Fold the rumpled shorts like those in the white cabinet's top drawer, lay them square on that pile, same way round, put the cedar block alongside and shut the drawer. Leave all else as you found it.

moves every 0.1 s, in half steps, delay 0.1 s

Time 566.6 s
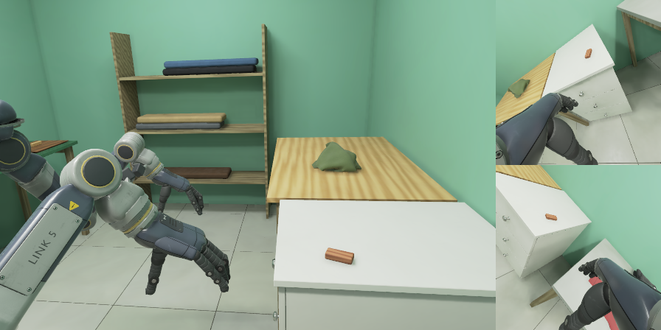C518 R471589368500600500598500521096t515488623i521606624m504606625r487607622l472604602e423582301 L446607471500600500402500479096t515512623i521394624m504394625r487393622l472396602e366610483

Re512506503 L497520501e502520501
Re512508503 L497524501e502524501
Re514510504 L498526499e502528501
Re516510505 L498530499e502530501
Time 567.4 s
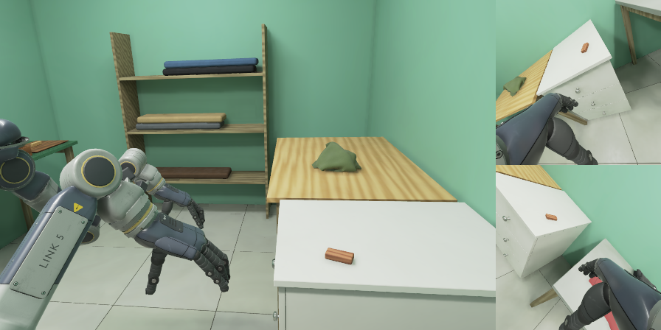C518 R471589368500600500598500521096t515488623i521606624m504606625r487607622l472604602e428585303 L446619471500600500402500479096t515512623i521394624m504394625r487393622l472396602e366621483

Re515510506 L500542500e501540498
Re514510508 L498542499e499542497
Re514512508 L498542499e498542496
Re512510507 L497542501e497542498
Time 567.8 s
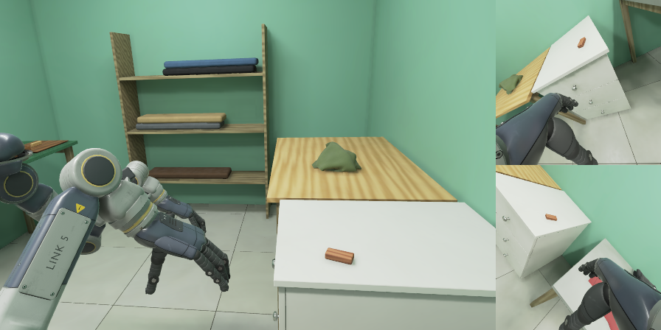C518 R471589368500600500598500521096t515488623i521606624m504606625r487607622l472604602e432588305 L446630471500600500402500479096t515512623i521394624m504394625r487393622l472396602e366632482

Re512510507 L497544501e497542498
Re511510509 L498540499e500540500
Re511510509 L498540499e500540500
Re509510508 L498540499e500540500
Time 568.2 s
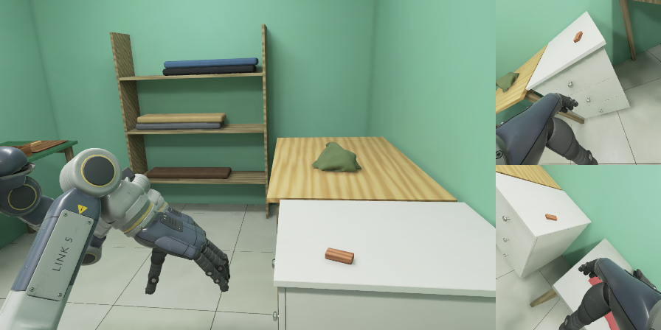C518 R471589368500600500598500521096t515488623i521606624m504606625r487607622l472604602e434590306 L446639471500600500402500479096t515512623i521394624m504394625r487393622l472396602e365642482

R497500501e509510508 L498538499e502540501
Re508510509 L498534499e505538503
Re507510508 L498532499e507536504
Re507510508 L498530499e506534506
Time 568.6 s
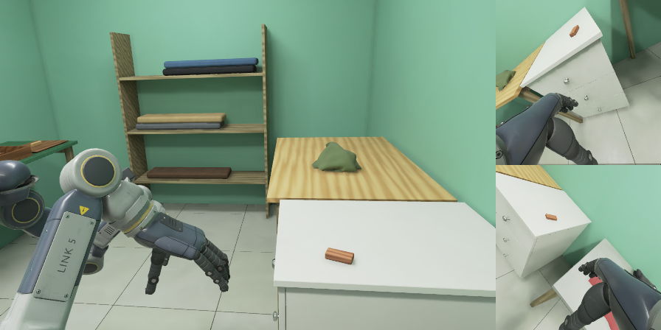C518 R471589368500600500598500521096t515488623i521606624m504606625r487607622l472604602e436592308 L446648471500600500402500479096t515512623i521394624m504394625r487393622l472396602e366650482

Re505508507 L497526501e506530506
R498500499e502506504 L499522502e503526502
Re500502500 L500520500e502520501
L498516499e500516500
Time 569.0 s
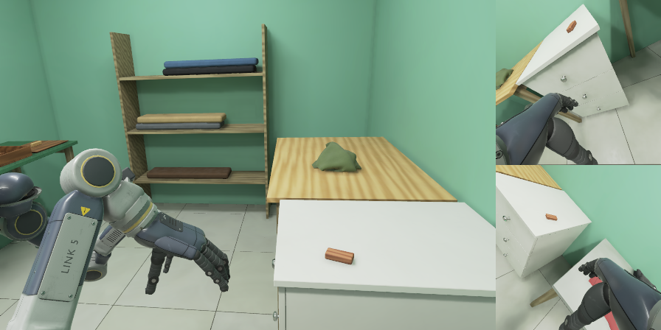C518 R471589368500600500598500521096t515488623i521606624m504606625r487607622l472604602e437593309 L446653471500600500402500479096t515512623i521394624m504394625r487393622l472396602e367656483

L497512501e500512500
hold
L498502499
L498502499
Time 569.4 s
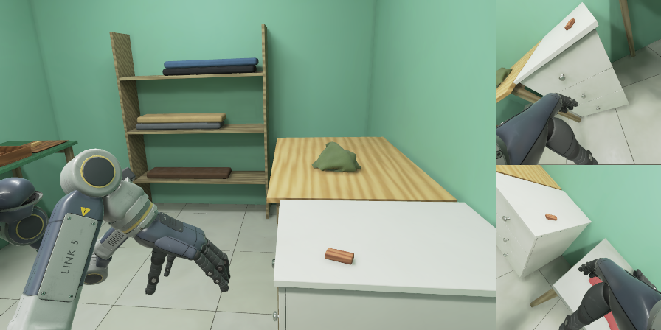C518 R471589368500600500598500521096t515488623i521606624m504606625r487607622l472604602e437593309 L446655471500600500402500479096t515512623i521394624m504394625r487393622l472396602e366657483

hold
hold
hold
L501500503499498497500t500493501i500507501m500508500r500508500l500505503
L506500506498496496500t500489501i500512501m500512500r500512500l500509505
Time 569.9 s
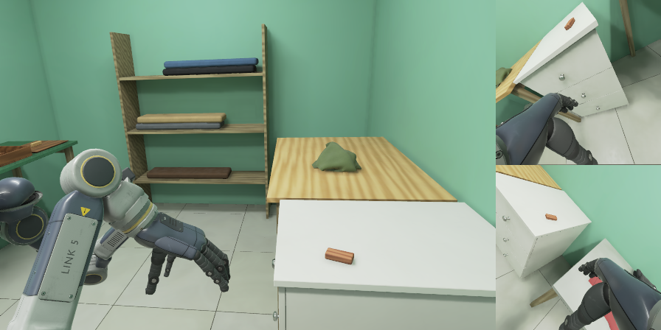C518 R471589368500600500598500521096t515488623i521606624m504606625r487607622l472604602e437593309 L446656471500600500402500479096t515512623i521395624m504394625r487393622l472396602e366658483

L511500509494492494500t500488501i500513501m500512500r500512500l500509504
L516502509493490492500t500491500m500506500r500506500l501506503
L518504513492488491500t500491501r500506500l501505502
L522506515490484490500t500497500i500502500m500503500r500503500l500504502
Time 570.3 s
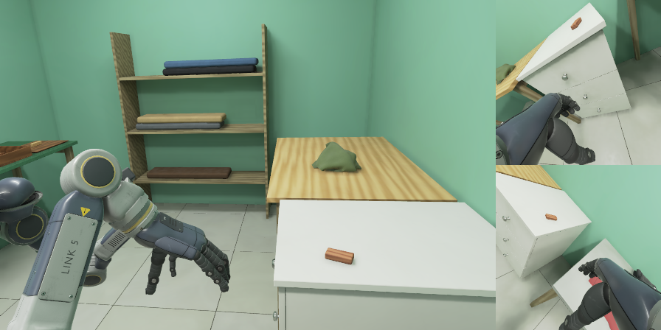C518 R471589368500600500598500521096t515488623i521606624m504606625r487607622l472604602e437593309 L448656473504600497404503474077t515499624i521408626m504406625r488406622l472405607e365659482

L527506518489482487500t500498500i500503500m500505500r500504500
L530506520487480483500t500498500i500501500m500501500
L530508520487480483500t500485499i500506500m500503500
L529508521486480485500t500498500i500501500m500501500
